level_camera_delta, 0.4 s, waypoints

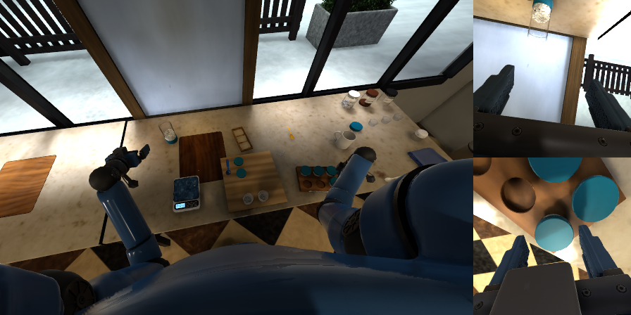R 523 811 386, 0 100 0, 57 0 82, 68. L -423 581 408, -15 53 83, -98 0 -18, 94. Base. Head -10 57. Camera 894, 0 84 54, 100 0 0

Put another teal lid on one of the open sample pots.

R357486541500500500500 L500500500 B500500500 E500500
